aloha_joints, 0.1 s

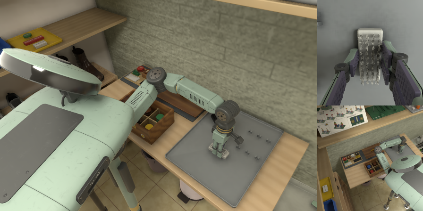R joints 9 107 85 105 72 91 -6, 441 -431 30, 0 0 -100, -95 32 0, 35. Torso joints 594. Base. Camera -162 -470 864, 64 35 -69, 41 -91 -8
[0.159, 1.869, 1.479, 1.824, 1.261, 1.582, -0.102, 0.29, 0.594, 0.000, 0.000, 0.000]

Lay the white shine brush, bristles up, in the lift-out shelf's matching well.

[0.157, 1.876, 1.471, 1.821, 1.253, 1.589, -0.100, 0.21, 0.594, 0.000, 0.000, 0.000]
